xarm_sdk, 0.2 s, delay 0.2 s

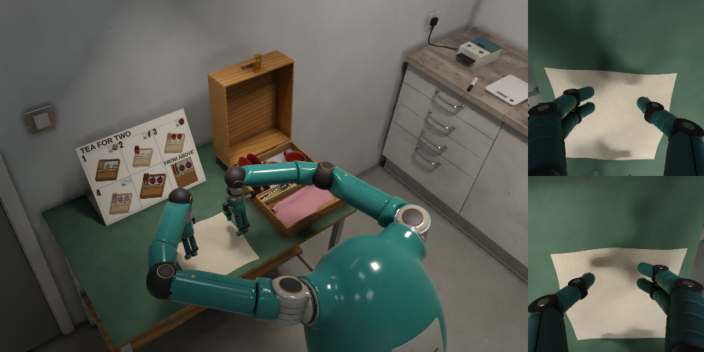R 530 116 67, 0 0 -100, -100 -1 0, 55, tips 0 -37 145, 12 36 147, -12 36 147. L 531 314 76, 1 1 -100, 100 -1 1, 55, tips 0 36 145, 12 -36 147, -12 -36 146. Base. Camera -436 742 1446, 57 -43 -70, -57 -82 5
right.set_servo_cartesian([529.8, 116.3, 66.6, -179.8, 0.0, -89.6])
right.set_gripper_position(374)
right.move_thumb(0.0, -36.8, 145.4)
right.move_index(11.5, 36.0, 146.8)
right.move_middle(-11.5, 35.7, 146.8)
left.set_servo_cartesian([531.0, 314.4, 75.5, 179.4, -0.3, 89.6])
left.set_gripper_position(374)
left.move_thumb(0.0, 36.5, 145.2)
left.move_index(11.5, -36.3, 146.8)
left.move_middle(-11.5, -35.9, 146.4)
base.move(0.0, 0.0, 0.0)

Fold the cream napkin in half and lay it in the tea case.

right.set_servo_cartesian([523.6, 120.0, 21.6, -180.5, -0.1, -90.1])
right.set_gripper_position(376)
right.move_thumb(0.0, -37.0, 145.4)
right.move_index(11.5, 35.8, 146.9)
right.move_middle(-11.5, 36.0, 146.9)
left.set_servo_cartesian([526.0, 316.5, 28.5, 180.2, -0.1, 89.6])
left.set_gripper_position(377)
left.move_thumb(0.0, 36.7, 145.2)
left.move_index(11.5, -36.4, 146.1)
left.move_middle(-11.5, -36.2, 146.4)
